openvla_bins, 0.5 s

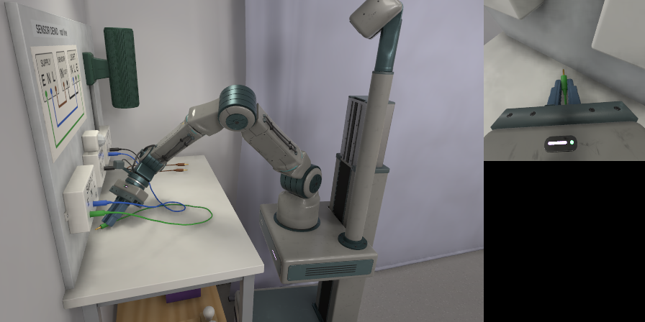R -388 175 909, -48 80 -36, -80 -23 55, 12. Base. Camera 507, 3 -94 -35

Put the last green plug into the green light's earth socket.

135 110 124 125 157 139 0 128 128 128
